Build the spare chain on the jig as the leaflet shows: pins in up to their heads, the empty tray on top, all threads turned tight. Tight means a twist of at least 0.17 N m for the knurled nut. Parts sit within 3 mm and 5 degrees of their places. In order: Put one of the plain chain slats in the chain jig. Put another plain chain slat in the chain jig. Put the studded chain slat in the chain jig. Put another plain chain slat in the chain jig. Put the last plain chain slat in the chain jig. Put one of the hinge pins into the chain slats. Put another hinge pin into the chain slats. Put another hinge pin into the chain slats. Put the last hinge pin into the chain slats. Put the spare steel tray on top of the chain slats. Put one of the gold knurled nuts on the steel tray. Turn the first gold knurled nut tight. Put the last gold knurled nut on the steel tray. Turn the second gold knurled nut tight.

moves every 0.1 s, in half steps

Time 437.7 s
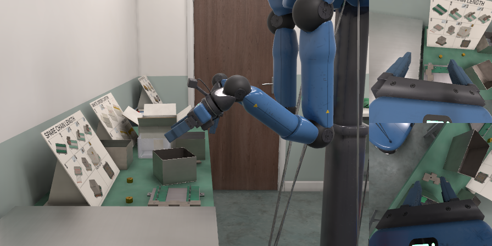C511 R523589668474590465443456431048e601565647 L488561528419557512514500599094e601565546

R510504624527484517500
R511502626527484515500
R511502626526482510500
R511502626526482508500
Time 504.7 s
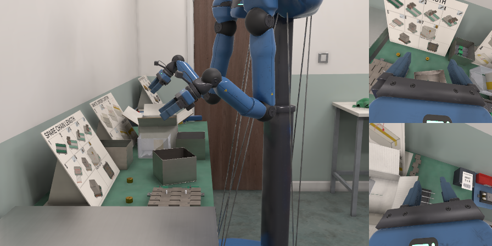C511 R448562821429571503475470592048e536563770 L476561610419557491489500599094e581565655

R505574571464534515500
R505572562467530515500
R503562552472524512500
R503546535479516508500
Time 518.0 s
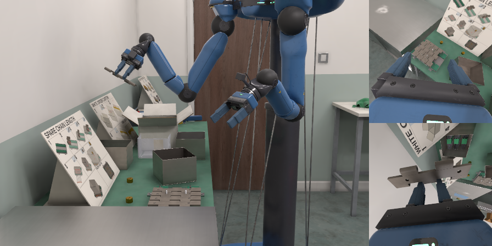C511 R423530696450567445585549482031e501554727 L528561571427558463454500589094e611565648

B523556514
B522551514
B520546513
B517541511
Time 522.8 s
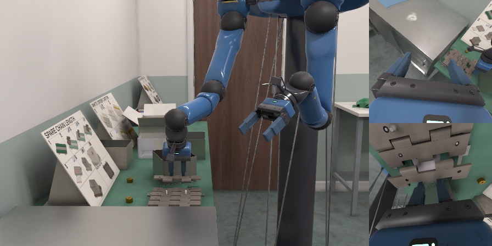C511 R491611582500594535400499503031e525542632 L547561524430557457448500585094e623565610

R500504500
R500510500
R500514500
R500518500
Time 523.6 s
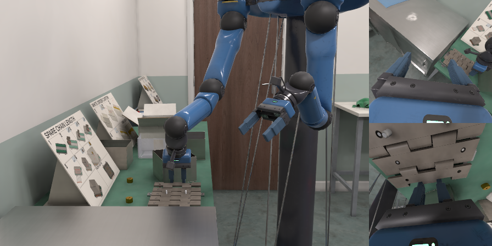C511 R491618582501594535400500503031e524540630 L547561524430557457448500585094e623565610

R500508500
R500504500
hold
hold
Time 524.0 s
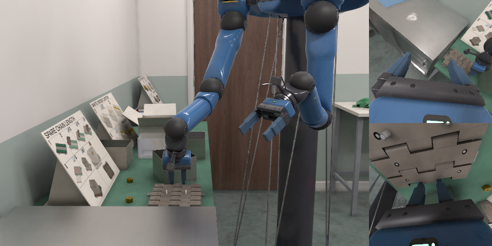C511 R491619582501594535400500503031e524540630 L547561524430557457448500585094e623565610

R500504500500500500513
hold
hold
hold
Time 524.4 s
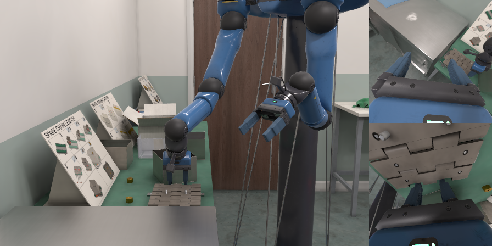C511 R491619582501594535400500503044e524540629 L547561524430557457448500585094e623565610

R500496500
R501488501
R500476500499498501475
R499454499493498504500
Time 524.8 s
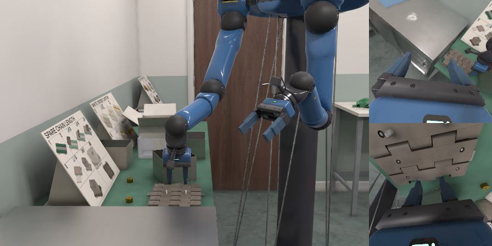C511 R491615581500594534400499502043e525541631 L547561524430557457448500585094e623565610

R497434497486498509500
R497420497478496512500
R497412494472494515500
R496404493468492519500
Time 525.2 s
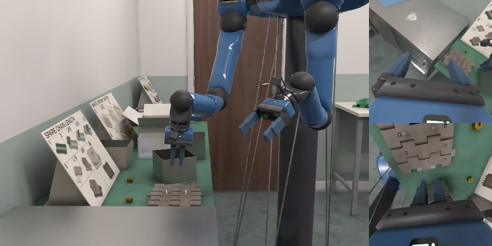C511 R490597580489598515401489499019e530550641 L547561524430557457448500585094e623565610

R494392492461492524500
R494386489458492524500
R494392489461492524500
R494410492468494519500
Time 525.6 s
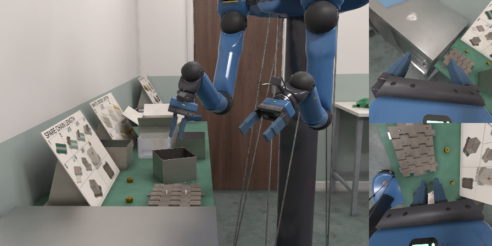C511 R489573578471594484404470500019e535556650 L547561524430557457448500585094e623565610

R497440494479494513500
R498468496488496507500
R497486497
R499496499
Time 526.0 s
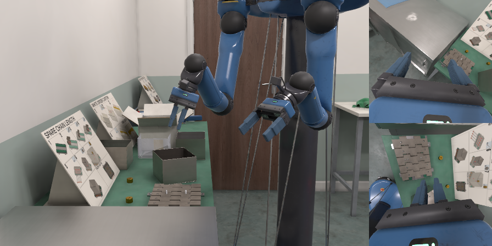C511 R488567578467591476406466500019e536557652 L547561524430557457448500585094e623565610

hold
hold
hold
B498498500
B495495500
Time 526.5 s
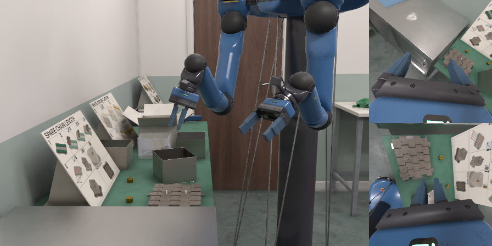C511 R488567578467591476406466500019e536557652 L547561524430558457448500585094e623565610

B492492500
B489489500
B486486500
B483483500
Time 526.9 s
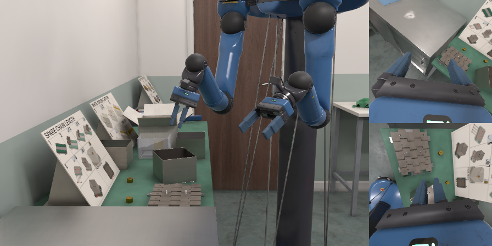C511 R489567586467591476406466500019e537557659 L548561532430558457448500585094e624565617

R500498503 B481481500
B479479500
B477476500
B474473500
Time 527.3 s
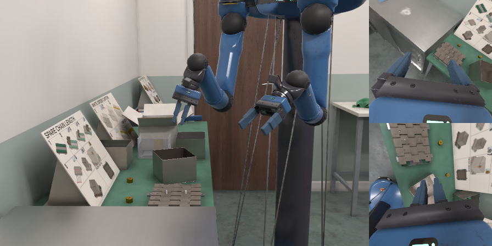C511 R491567599467591476406466500019e538557672 L550561546430558457448500585094e625565630

B471471500
B469470500
B468468500
B466466500
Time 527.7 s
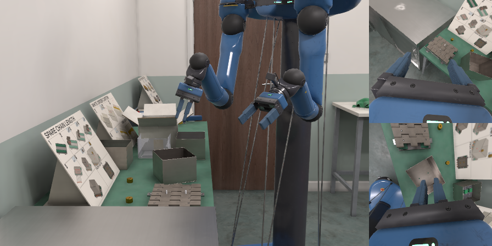C511 R494566620467591476406466500019e541557691 L552561566430557457448500585094e628565649

B465464500
B464463500
B462462500
B461461500
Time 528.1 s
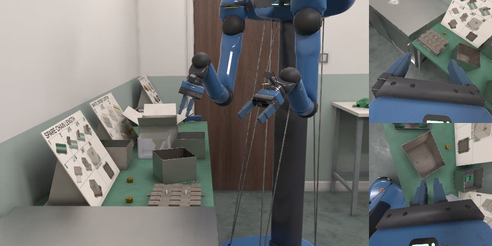C511 R496567643467591476406466500019e544557714 L555561589430558457448500585094e631565672

B460459500
B460459500
B460459500
B460459500
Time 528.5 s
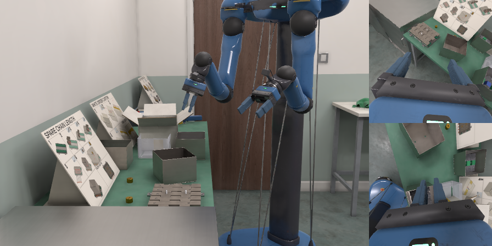C511 R499566669467591476406466500019e547557740 L558561615430557457448500585094e634565698

B459459500
B459460500
B460460500
B461461500
